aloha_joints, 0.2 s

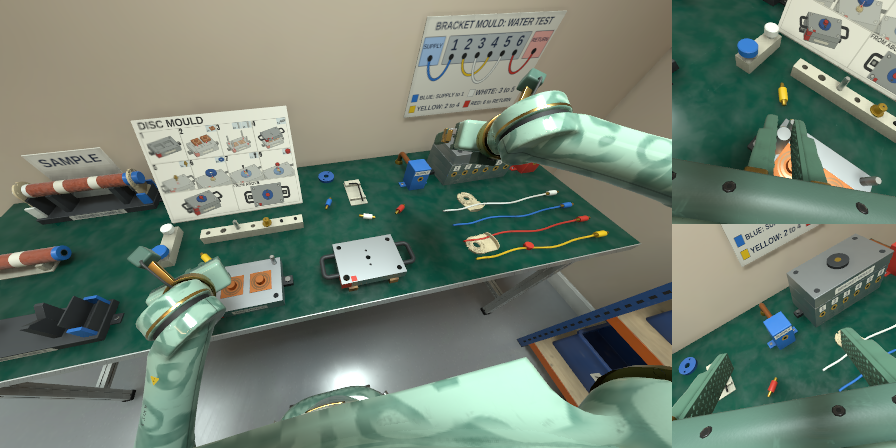R joints 76 75 -66 129 64 -98 -72, 529 -389 292, 76 -31 -56, -39 -92 -2, 110. L joints 3 5 -25 139 3 -115 -106, 422 222 138, 71 34 -62, 43 -90 0, 15. Torso joints 310. Base. Head -12 51. Camera 151 -16 560, 62 -13 -78, -21 -98 0
[0.044, 0.093, -0.433, 2.433, 0.044, -2.000, -1.845, 0.13, 1.333, 1.306, -1.146, 2.259, 1.112, -1.713, -1.259, 1.00, 0.310, 0.000, 0.000, 0.000, -0.208, 0.889]

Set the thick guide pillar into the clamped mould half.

[-0.034, 0.088, -0.484, 2.437, -0.066, -1.996, -1.764, 0.05, 1.333, 1.305, -1.146, 2.259, 1.112, -1.713, -1.259, 1.00, 0.310, 0.000, 0.000, 0.000, -0.207, 0.889]
